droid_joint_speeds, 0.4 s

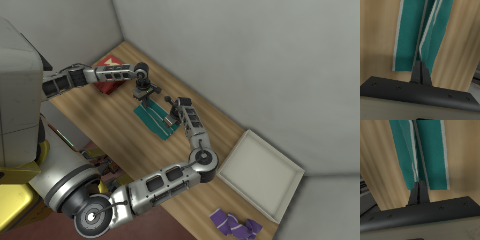R joints 87 30 -114 84 -70 69 -40, 425 -124 836, -29 15 -95, 95 -4 -30, 2. L joints 52 18 -59 78 -108 97 -40, 434 45 834, -27 -23 -93, -96 4 26, 2. Torso joints 423. Base. Camera 216 -298 1653, 31 17 -94, 64 -77 8

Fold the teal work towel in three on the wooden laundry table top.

[-0.21, -0.26, 0.07, -0.68, 0.24, 0.30, -0.39, 0.97, 0.13, -0.27, -0.03, -0.74, 0.11, 0.06, -0.33, 0.96, 0.000, 0.000, 0.000, 0.000]
